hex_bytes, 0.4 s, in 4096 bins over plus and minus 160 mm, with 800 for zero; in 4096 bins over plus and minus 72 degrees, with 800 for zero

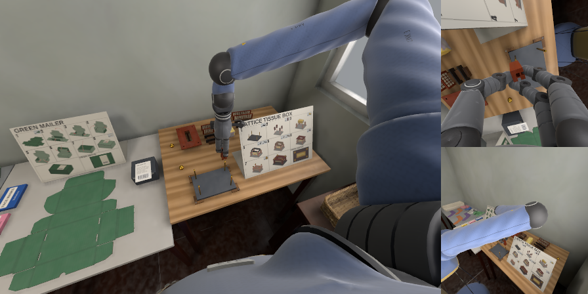R 8 567 498, 0 100 -1, -6 -1 -100, 2, tips 0 -14 175, 15 23 178, -15 -2 173. Base. Head -19 48. Camera 1587, 0 75 67, 100 0 0

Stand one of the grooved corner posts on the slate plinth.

8327E986A79E83D7D6FFF80080080080080080080080D815800800800800800
